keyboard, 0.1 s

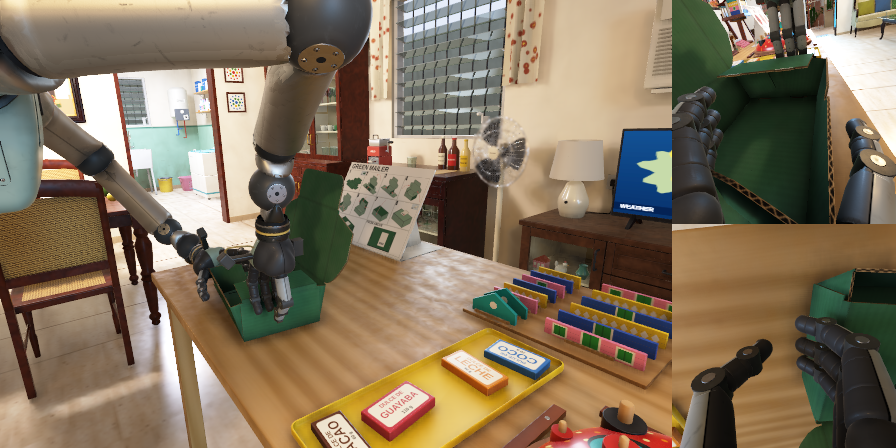R -128 329 664, -8 99 11, -55 -13 83, 22, tips 0 -21 145, 23 20 147, 0 19 147, -23 19 147. L -256 342 848, 67 12 -74, -74 27 -62, 126, tips 0 73 145, 23 -72 147, 0 -71 147, -23 -72 147. Base. Camera 411, -1 25 97, 100 4 0

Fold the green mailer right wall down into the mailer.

L> a2 r7 w2 x1 thumb 0 4 -2 index 0 -4 -2 middle 0 -4 -2 ring 0 -4 -2
